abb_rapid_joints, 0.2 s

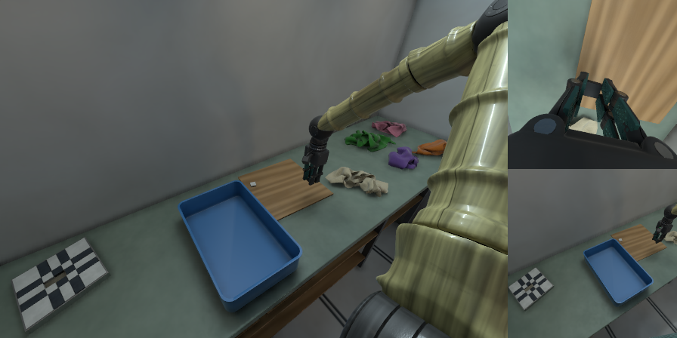R joints 160 50 -19 106 -54 -44 -82, 573 -669 121, 1 -1 -100, 99 -11 1, 25. Torso joints 663. Base. Camera 122 -69 707, 66 -45 -60, -57 -82 -1
MoveAbsJ [159.6,49.9,-19.1,105.9,-54.4,-44.4,-82.0], vmax, fine, tool0;
g_MoveTo 25.5;
Set_torso [662.9];
Set_base [0.0,0.0,0.0];

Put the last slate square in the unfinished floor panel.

MoveAbsJ [158.7,47.0,-15.8,109.5,-54.2,-43.8,-78.5], vmax, fine, tool0;
g_MoveTo 19.6;
Set_base [0.0,0.1,0.0];
